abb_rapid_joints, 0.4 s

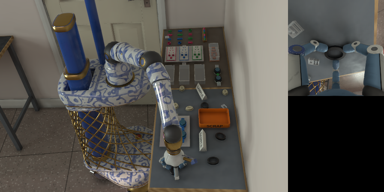R joints 45 66 -27 65 30 56 66, 367 -506 759, 0 0 -100, -78 -63 0, 41, tips 0 -30 132, 23 13 132, -25 14 132. Torso joints 500. Base. Camera 451 -1405 2035, -14 73 -67, 99 10 -11
MoveAbsJ [44.9,65.8,-26.8,65.2,29.7,55.6,66.4], vmax, fine, tool0;
g_MoveTo 40.7;
Set_thumb [0.0,-29.7,132.4];
Set_index [23.3,13.2,132.2];
Set_middle [-25.0,13.9,132.4];
Set_torso [499.7];
Set_base [0.0,0.0,0.0];

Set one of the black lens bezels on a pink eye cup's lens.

MoveAbsJ [43.9,62.0,-27.3,68.0,28.7,56.8,65.5], vmax, fine, tool0;
g_MoveTo 24.7;
Set_thumb [0.0,-27.0,131.7];
Set_index [19.4,11.8,131.2];
Set_middle [-20.1,10.7,131.5];
Set_base [0.0,0.1,0.0];
